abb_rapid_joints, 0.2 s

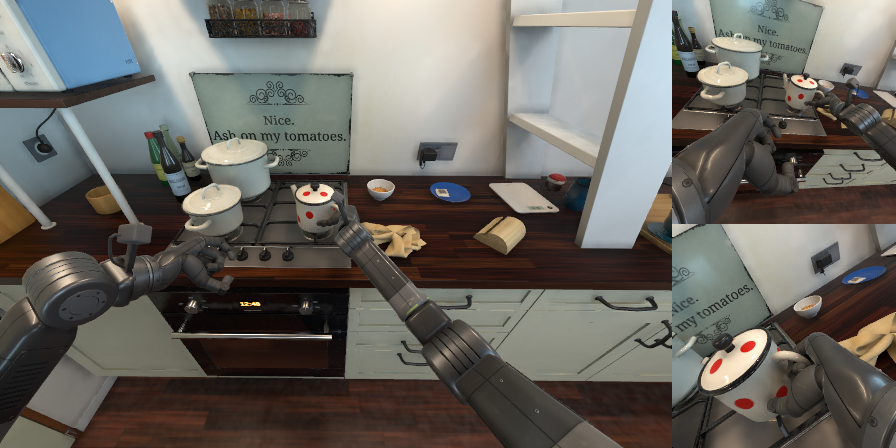R joints 49 -1 -39 59 -11 -41 114, 719 23 89, 59 65 -47, 74 -67 0, 18, tips 12 5 124, 21 43 63, 6 33 89, -12 65 122, -34 78 112. L joints 12 51 0 134 60 -69 69, 410 197 187, 16 -72 -68, -98 -21 -1, 26, tips 16 -19 106, 16 -76 107, 6 -43 74, -10 -40 66, -21 -39 59. Torso joints 372. Base. Head 0 38. Camera 80 3 561, 79 0 -62, 0 -100 0
T_ROB_R: MoveAbsJ [48.7,-1.4,-38.8,59.5,-11.2,-41.5,114.0], vmax, fine, tool0;
T_ROB_R: g_MoveTo 18.5;
T_ROB_R: Set_thumb [12.1,4.5,124.2];
T_ROB_R: Set_index [21.2,42.7,63.0];
T_ROB_R: Set_middle [5.6,33.3,89.2];
T_ROB_R: Set_ring [-12.4,65.0,121.8];
T_ROB_R: Set_little [-33.6,78.5,112.1];
T_ROB_L: MoveAbsJ [12.3,50.5,-0.3,134.3,59.5,-68.6,69.1], vmax, fine, tool0;
T_ROB_L: g_MoveTo 25.8;
T_ROB_L: Set_thumb [16.0,-18.7,106.3];
T_ROB_L: Set_index [16.2,-75.9,107.4];
T_ROB_L: Set_middle [5.9,-43.1,74.0];
T_ROB_L: Set_ring [-9.8,-40.4,65.7];
T_ROB_L: Set_little [-21.5,-39.1,59.3];
Set_torso [371.7];
Set_base [0.0,0.0,0.0];
Set_head [0.1,38.0];

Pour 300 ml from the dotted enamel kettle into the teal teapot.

T_ROB_R: MoveAbsJ [48.8,-1.3,-38.8,59.5,-11.0,-41.5,113.9], vmax, fine, tool0;
T_ROB_R: g_MoveTo 19.4;
T_ROB_R: Set_thumb [11.8,4.7,124.2];
T_ROB_R: Set_index [20.9,44.7,62.2];
T_ROB_R: Set_middle [5.6,33.4,89.1];
T_ROB_R: Set_ring [-12.3,64.9,121.8];
T_ROB_R: Set_little [-33.6,78.4,112.3];
T_ROB_L: g_MoveTo 25.5;
T_ROB_L: Set_thumb [15.9,-18.6,106.3];
T_ROB_L: Set_index [16.0,-76.3,107.8];
T_ROB_L: Set_middle [5.9,-43.1,74.1];
T_ROB_L: Set_ring [-9.8,-40.4,64.9];
T_ROB_L: Set_little [-21.3,-39.1,59.4];
